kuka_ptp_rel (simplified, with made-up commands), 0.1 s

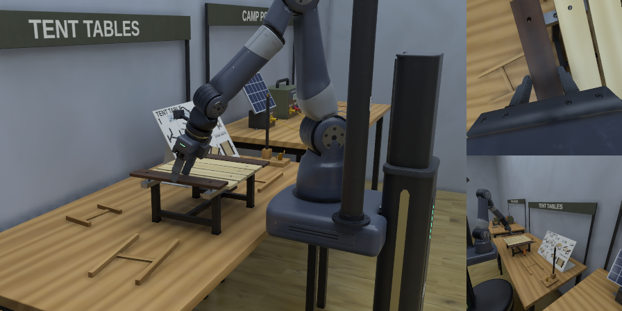R joints -40 19 115 -33 29 65, 392 202 177, 42 1 -91, 3 -100 1, 51. Torso joints 469. Base. Camera -316 1261 563, 44 -86 -26, -89 -46 0

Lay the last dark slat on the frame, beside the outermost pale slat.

PTP_REL {A1 1.24, A2 0.32, A3 0.37, A4 -0.27, A5 -1.06, A6 -0.69}
GRIP(39.0)
